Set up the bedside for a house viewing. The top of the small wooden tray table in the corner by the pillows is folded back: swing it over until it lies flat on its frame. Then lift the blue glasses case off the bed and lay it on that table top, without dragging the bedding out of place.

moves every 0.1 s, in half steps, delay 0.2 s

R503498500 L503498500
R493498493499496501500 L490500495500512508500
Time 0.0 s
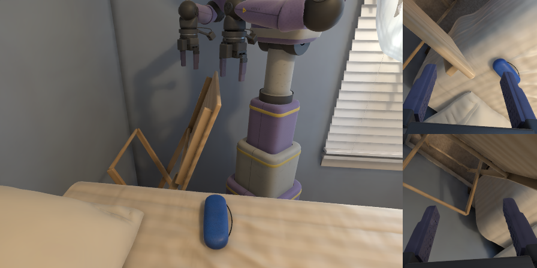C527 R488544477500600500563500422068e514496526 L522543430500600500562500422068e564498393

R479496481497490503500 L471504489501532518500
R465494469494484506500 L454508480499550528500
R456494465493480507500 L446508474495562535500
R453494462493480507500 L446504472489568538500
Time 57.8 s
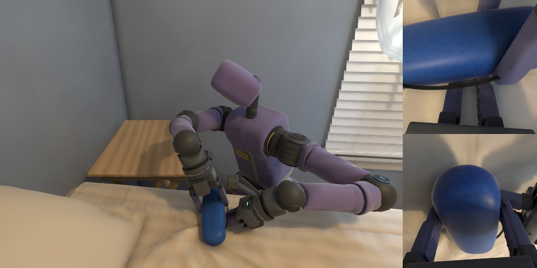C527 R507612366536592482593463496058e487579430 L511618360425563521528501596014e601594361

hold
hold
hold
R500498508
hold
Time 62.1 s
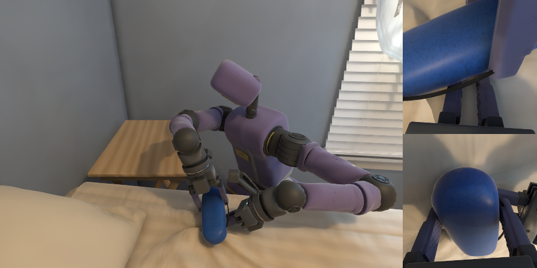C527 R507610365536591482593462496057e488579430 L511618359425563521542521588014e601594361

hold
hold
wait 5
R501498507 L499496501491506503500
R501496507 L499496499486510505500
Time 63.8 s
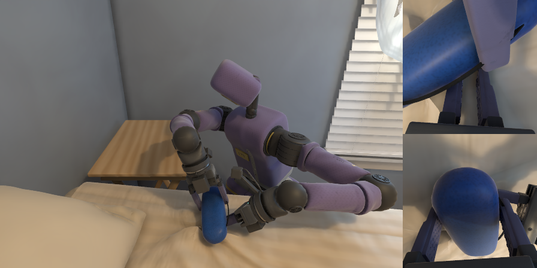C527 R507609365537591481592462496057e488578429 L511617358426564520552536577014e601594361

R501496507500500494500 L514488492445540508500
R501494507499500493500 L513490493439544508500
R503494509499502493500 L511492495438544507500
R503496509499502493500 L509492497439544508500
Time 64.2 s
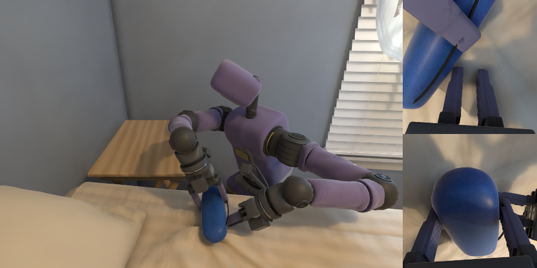C527 R507609365541589481590458496057e488579430 L514615356427566515566563542014e603593362

R501496507499500493500 L507492499439544508500
R501494507500500492500 L507494499442542508500
R504494507499500493500 L506496500449538507500
R504496507499500493500 L504496502455532504500
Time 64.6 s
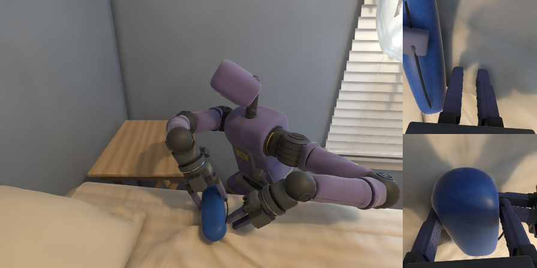C527 R507608365546587480588453496057e486580430 L516614355427568508566574486014e605593363

L501496501465524503500
R501498507500500497500 L501498501477516502500
L500498503489508503500
L500498503
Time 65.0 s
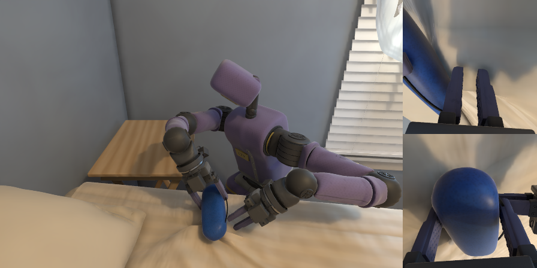C527 R507607365549585479586449496057e486580430 L517613354426567504557566450014e606594364

hold
hold
R503500509500500494500 L499500501507494502500
R503502509502500490500 L494500500515488505500
R501504507502500487500 L490500498518484508500
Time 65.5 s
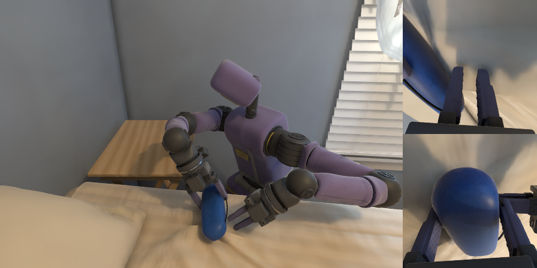C527 R507607365549584479586449496057e486581430 L517613354425566503555565447014e606594364

R500504508502502484500 L489502497521482508500
R500502508502502484500 L489502494525480509500
R500502508502500487500 L489502494525480509500
R503502509502500490500 L489502497522482509500
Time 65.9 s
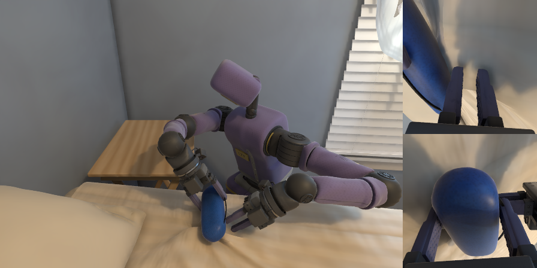C527 R507608365557580479581441495057e485583431 L515614353422562504557573463014e606594364

R503502509502500493500 L489502497518484508500
L492500497514488506500
L494498500510492505500
L496500501
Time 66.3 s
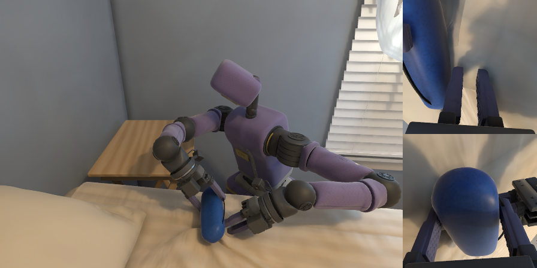C527 R506609365562575479576435494057e485585430 L512615351418557503556582485014e606594364

L496500501
hold
hold
L499500501499500501506
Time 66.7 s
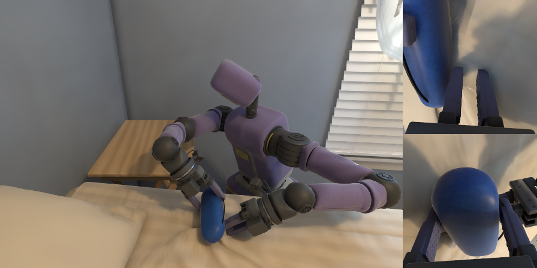C527 R506609365563575479576435494057e485585430 L512615351416555502554583491014e606594363

L501502501499500501512
L501502501
L501502501500500500511
L504504502
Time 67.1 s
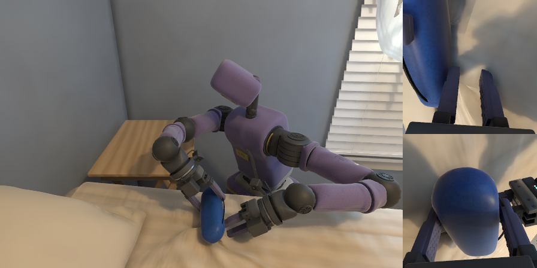C527 R506609365563575479576435494057e485585430 L512615351416554502554584491024e606594364

L504506502499500499500
R503500509
hold
hold
hold
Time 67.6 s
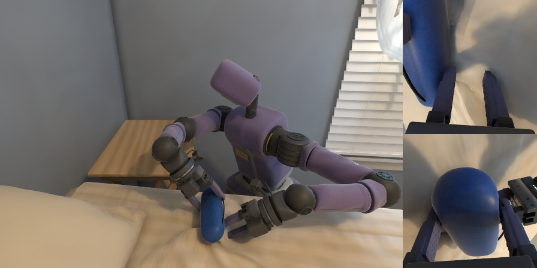C527 R506609365563575479576435494057e485585430 L512616351416554502553584491029e607594364

hold
R503498509 L504504502499500499507
R501496510 L504506502499500499510
R500496508 L504508502
R500498508 L506510500
R500496508 L507510502
hold
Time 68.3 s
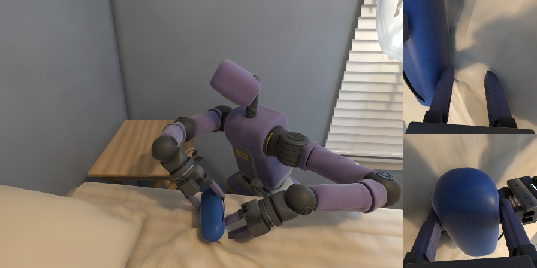C527 R506609365563575479575435495057e485585430 L512616351415553502552585491032e607594364

L507510502500500494500
hold
hold
R498494510 L504510502499500496510
R497492508 L504508502
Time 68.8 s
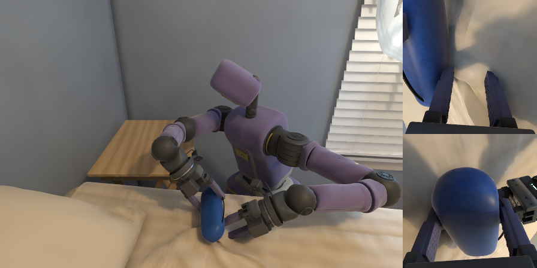C527 R506608365563575479576435495057e485585430 L512615351415553502552585491033e607594364

R497492508
hold
hold
hold
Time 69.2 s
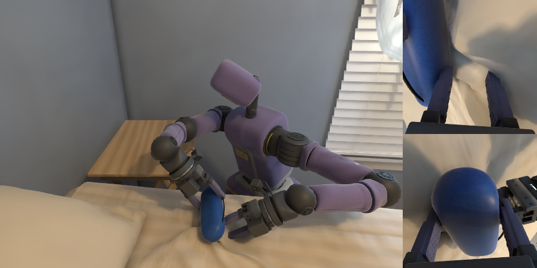C527 R506608365563575480575435495057e486585429 L512615351415552502552585491035e607594364

hold
hold
hold
hold
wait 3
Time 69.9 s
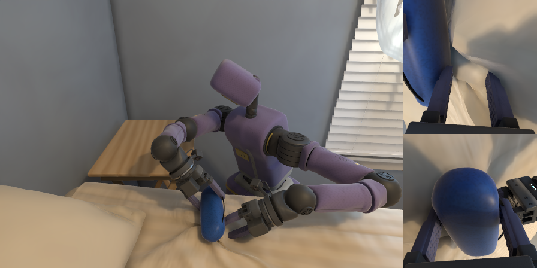C527 R506608365563575480576435495057e486585429 L512615351415553502552585491035e607594364

hold
hold
hold
R494490511 L504508502499500496512
R494488511
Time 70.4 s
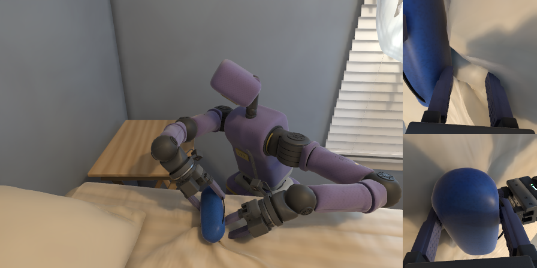C527 R506608365563575480576435495057e486585429 L512615351415553502552585491034e607594364

L504508502
hold
L504512502
hold
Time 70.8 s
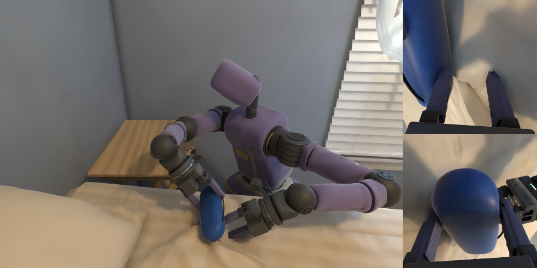C527 R506607365563575480576435496057e486584429 L512615351415553502552585491036e607594364

hold
hold
hold
hold
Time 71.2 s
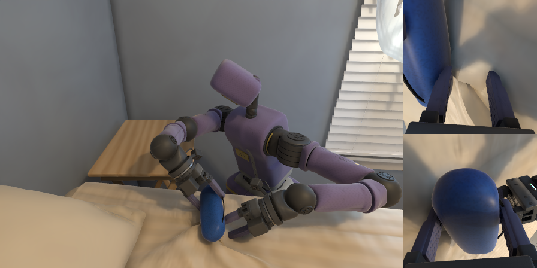C527 R506607365563575480576435496057e486584429 L512615351415553502552585492036e607594364

hold
R495492513
hold
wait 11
R498490510510510502500
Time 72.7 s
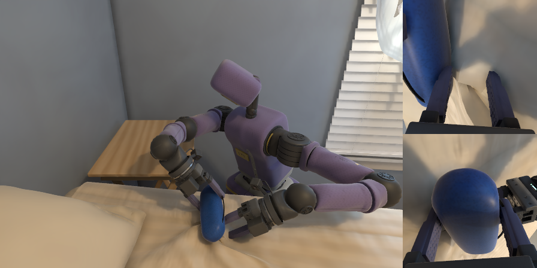C527 R506607365563574479576435497057e486584429 L512615351415553502552585492036e607594364

R500488508514516503500
R501488507516518502500
R503488506516518502500
R501490507511514503500
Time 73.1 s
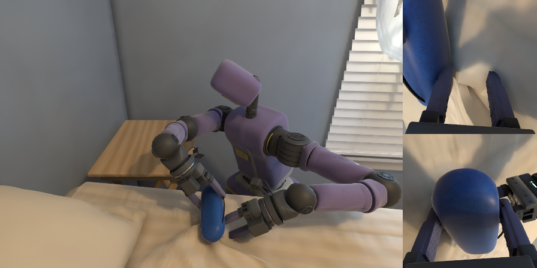C527 R507607365562576480576435490057e487584429 L512615351415553502552585492036e607594364

hold
hold
hold
hold
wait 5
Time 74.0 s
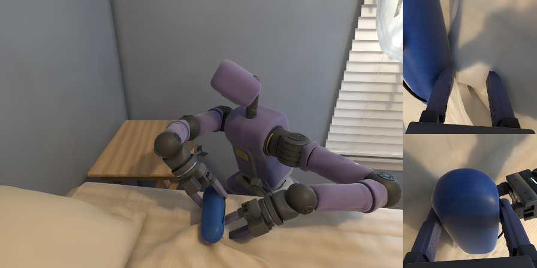C527 R507606364561577481575436483057e489582428 L512615350415553502552585493037e607594364

R497492508508512500500
R501488507513518502500
R503488506514520503500
R504490507516518502500
R503492509513512502500
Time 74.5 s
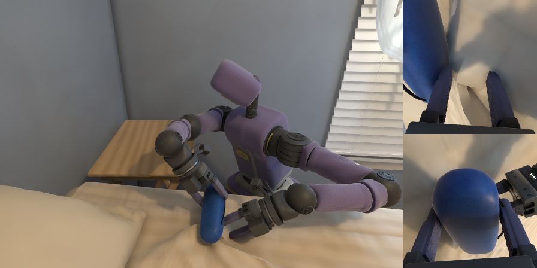C527 R508605364559578480574438476057e489582427 L512615350415553501552585493036e607594364

R500494508507508502500
hold
hold
hold
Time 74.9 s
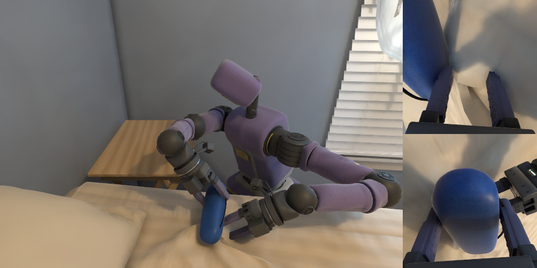C527 R508605363559579482573439469057e493581426 L512615350415553501553585493037e607594364

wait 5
R500492508507512502500
R503492506513516502500
R504492507514516503500
R504492507511516503500
hold
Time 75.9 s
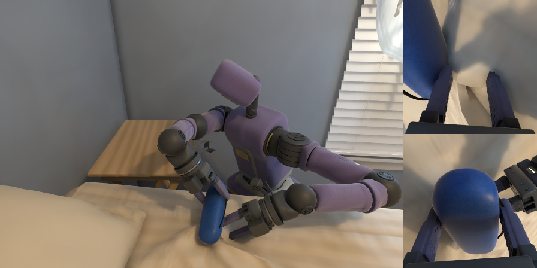C527 R509604363558580483572441464057e496580424 L512615350415553501553585493036e607594364

hold
hold
hold
hold
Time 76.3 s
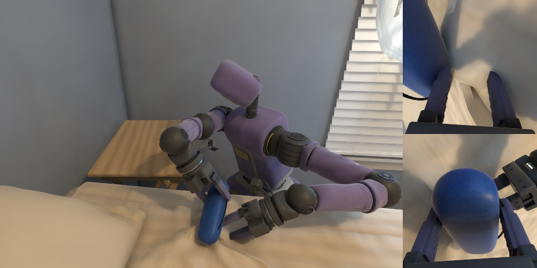C527 R509603362556581483570443458057e500579423 L512615350415553501553585493038e607594364

hold
hold
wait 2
L500498503500500500500
hold
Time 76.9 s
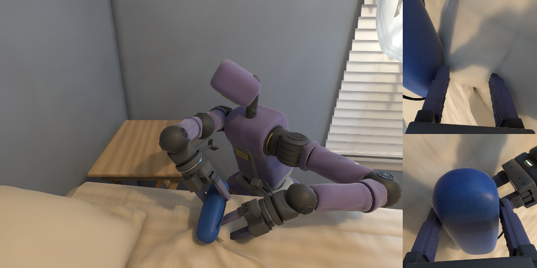C527 R509603362556581482570443457057e500579423 L512615350415553501552585491042e607594364

hold
hold
L500498503500500500500
hold
R505504514
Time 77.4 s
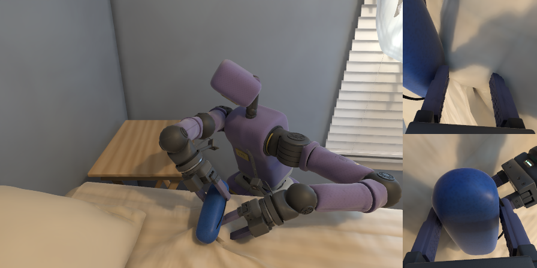C527 R509603362556581482570442457057e500578423 L512614350415552501552585493043e607594364

hold
L500498503500500500500
hold
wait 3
R504502516 L503508506497502497509
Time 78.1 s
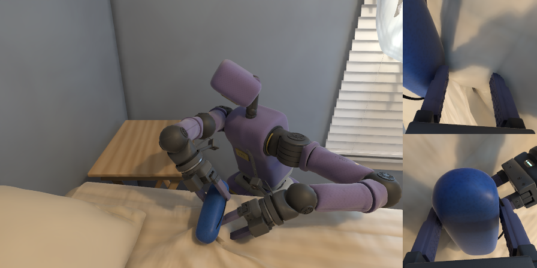C527 R509603362556581482570442457057e501578423 L512614350415553501552585494043e607594364

R501500516 L504516507496504496500
R501498516 L504516507
L504516507499502496500
hold
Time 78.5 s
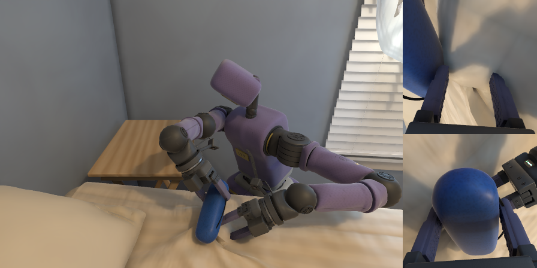C527 R509602362556581482570443457057e501578423 L512614350415553501552585491045e607594364

R503500511504504502500
hold
hold
hold
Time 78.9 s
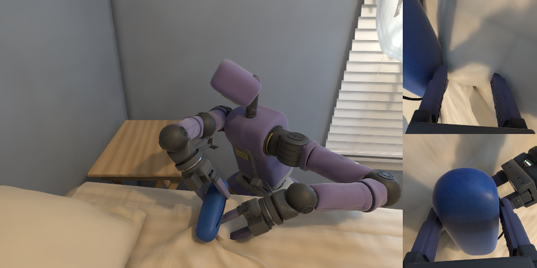C527 R509602363556581482570443457057e501578423 L512614350415552501552585490046e607594364

L504516504
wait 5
R501498513 L503514506502500493512
R500494514 L501512504
Re504500499
hold
hold
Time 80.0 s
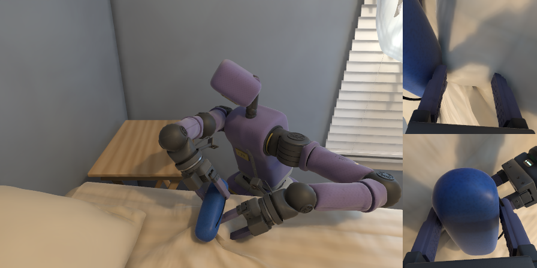C527 R508602363556581482570443457057e501578423 L512614351415553501552585490049e606594364

hold
hold
hold
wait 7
L501514504502500496514
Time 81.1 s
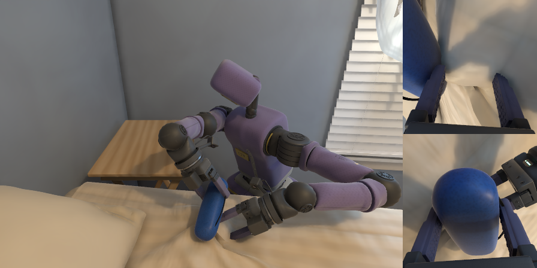C527 R508601363555581482570443457057e502578422 L512614351415553501552585490051e606594364

L501512504
hold
hold
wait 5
L501514504
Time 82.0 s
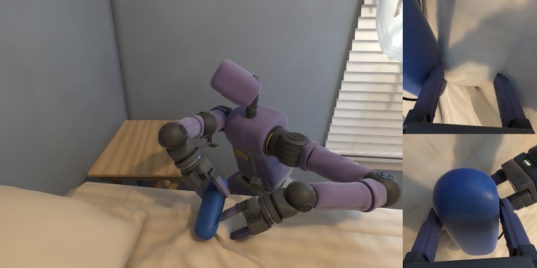C527 R508601363556581482570443457057e502578423 L511613351415553501552585490053e606594364

hold
hold
hold
hold
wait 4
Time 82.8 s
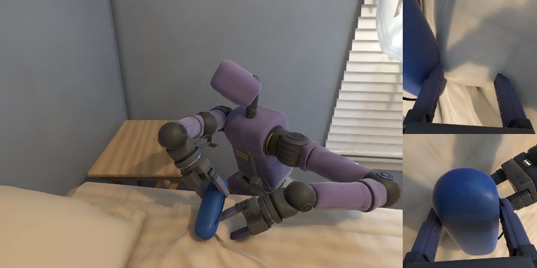C527 R508601363556581482570442457057e502578423 L511613351415553501552585490054e606594364

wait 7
L500498503500500500500
hold
hold
hold
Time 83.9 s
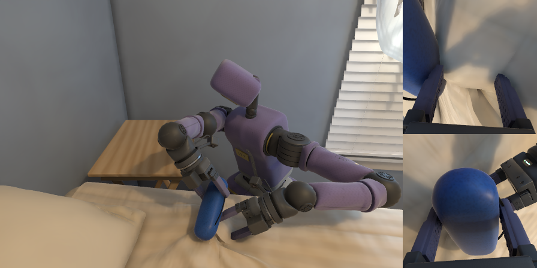C527 R508601362556581481569442457057e502578423 L511613350415553501552585492055e606594364

R502504514504502502500 L501498504500500500500
hold
R504506516
hold
L500498506499502501510
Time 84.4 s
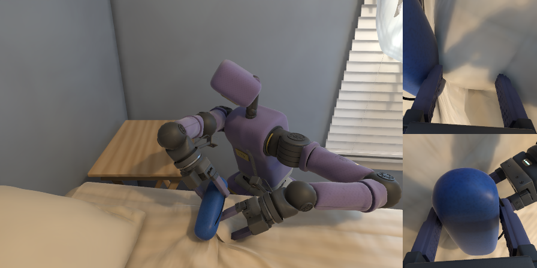C527 R508601362556580481569442458057e501577423 L511613350415553501553585492056e606594364

R501508518503498503500e471508508 L500504506499502499500
R497510520496490501500 L500514508499504496512
R492510521492486500500 L500516508
R492508521490484501500
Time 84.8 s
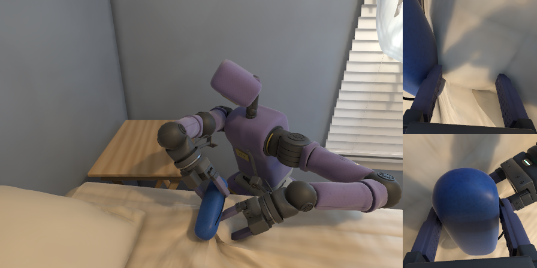C527 R508601362556581481570441459057e499578424 L512613350415553500553585491057e606594364

R494506520496488501500
R497502517500496500500
hold
hold
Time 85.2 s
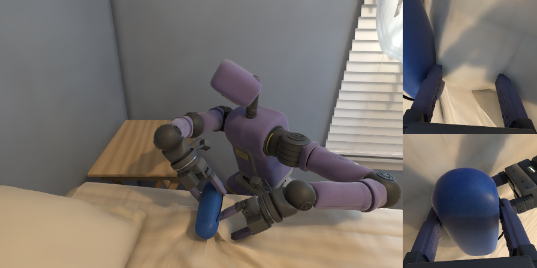C527 R506602364558579479574438473057e492580426 L511613350416554501553584488057e606594363

hold
hold
hold
hold
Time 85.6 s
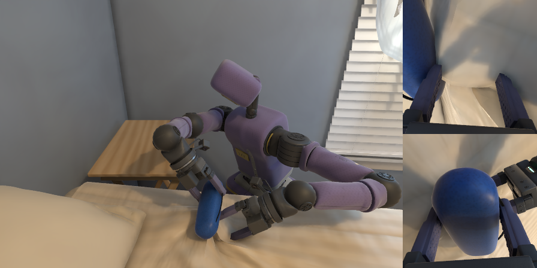C527 R506602364559578479573437474057e491580427 L511613351415553501553584488058e606594364

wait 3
R498502516506498503500
R497504517500492503500
R492506518496486504500
R488506519493484504500
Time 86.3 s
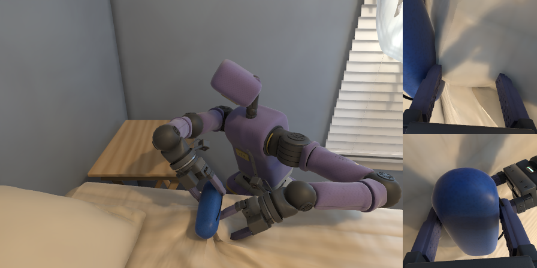C527 R506602364560577479573437474057e491580427 L511613350415553501552584488058e606594364

R488506519491484503500
R490502518496490504500
hold
hold
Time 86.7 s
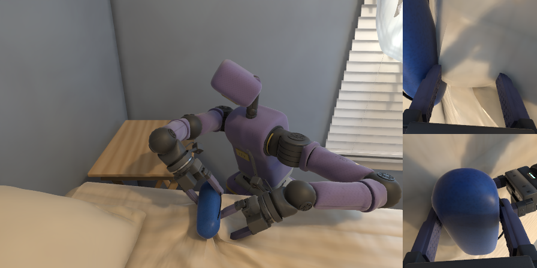C527 R505603364562575479575435488057e489582427 L511613351415553501552584487059e606594364

hold
hold
hold
hold
L501518501507496496500
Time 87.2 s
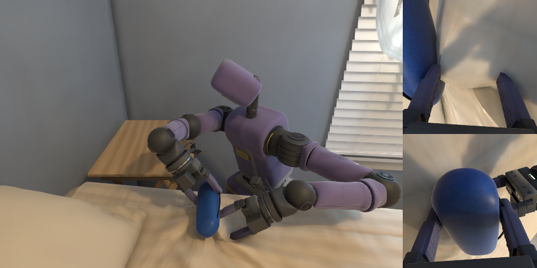C527 R504603364562575478575435490057e489582428 L511613351415553502552584487060e606594363

R501500504500500500500 L499496499499500501500
L499496499
hold
R503502509503502503500
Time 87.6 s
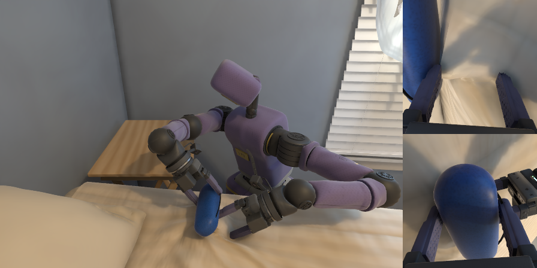C527 R504603365563575479575435491057e490582427 L511612351416553502553584488059e606594363

hold
hold
hold
hold
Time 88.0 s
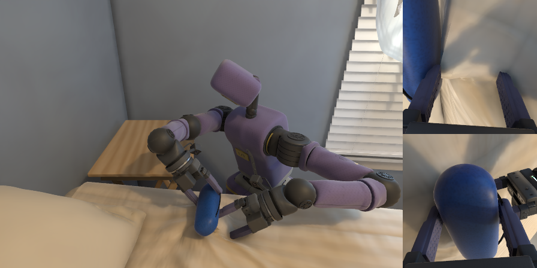C527 R504603364563575478575435491057e489582428 L511612351415553502553584489060e606594363

L500498503500500500500
hold
R503504509 L500498503499502501497
hold
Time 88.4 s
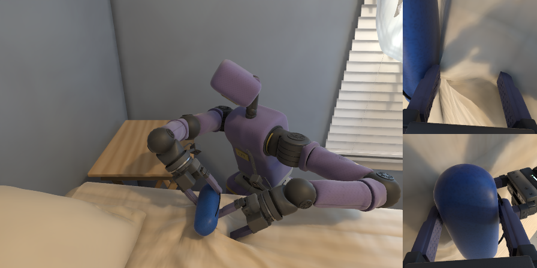C527 R504603364563575477575434491057e489582428 L511612351416554501554584490061e606594363

L501500504499500501497
L500500503500500500500
hold
L500500500
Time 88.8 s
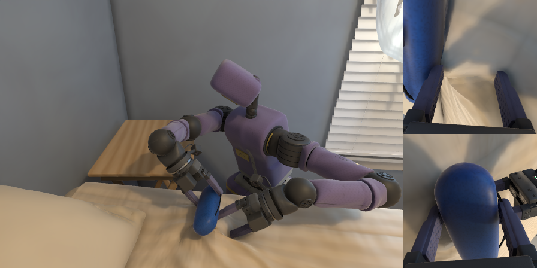C527 R504604364562575479575435491057e489582427 L512612351416554501553584489055e606594363

hold
R498498510499498501500 L499502501499500501514
R494502511493492501500
R493506510489486503500 L499504501497502503500
R490508510486484502500 L496504501
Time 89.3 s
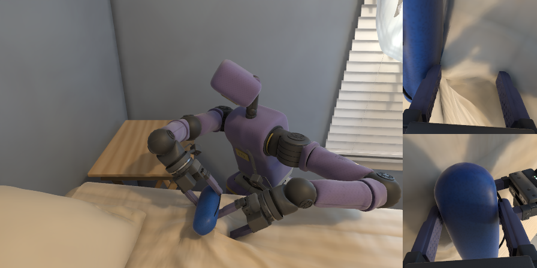C527 R504604364563575479575435491057e490582427 L511611351416554502553584489060e606594363

R490506510487486501500
R494504511493492501500
L499500501
R501502510
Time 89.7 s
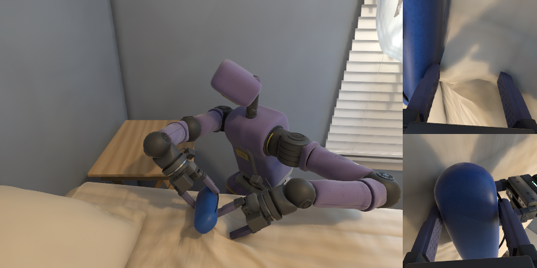C527 R503605364565573478575434505057e490583427 L511612351415553501553584486062e606594363

hold
hold
hold
hold
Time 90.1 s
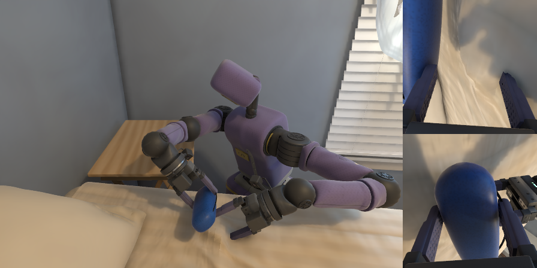C527 R502605365565572477575435508057e489583428 L511612351415553502553584487067e606594363

hold
hold
hold
hold
hold
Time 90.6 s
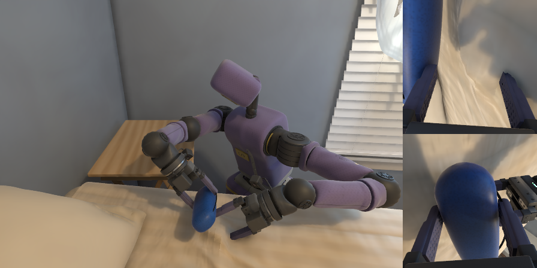C527 R502605365565572477575435508057e489583428 L511612351415553502553584487067e606594363

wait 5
R499492520 L507494502
R492484532503502503500 L516486502
R485480542507514504500 L520478503
R480480546511526506500 L525472504
